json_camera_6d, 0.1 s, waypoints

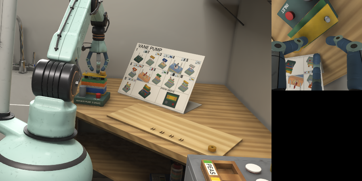R -193 -108 1612, -7 95 30, -16 -31 94, 43, tips 0 -29 146, 26 15 146, -25 15 146. Base. Camera 558, 7 -95 -31
{"arm": {"position": [-0.193, -0.108, 1.612], "rotation": [-0.984, -0.012, -0.177, -0.164, -0.311, 0.936], "gripper": 0.043, "thumb": [0.000, -0.029, 0.146], "index": [0.026, 0.015, 0.146], "middle": [-0.025, 0.015, 0.146]}, "base": [0.000, 0.000, 0.000]}

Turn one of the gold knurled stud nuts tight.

{"arm": {"position": [-0.164, -0.108, 1.621], "rotation": [-0.984, -0.013, -0.177, -0.164, -0.313, 0.935], "gripper": 0.043, "thumb": [0.000, -0.030, 0.147], "index": [0.026, 0.015, 0.146], "middle": [-0.025, 0.014, 0.146]}, "base": [0.000, 0.000, 0.000]}
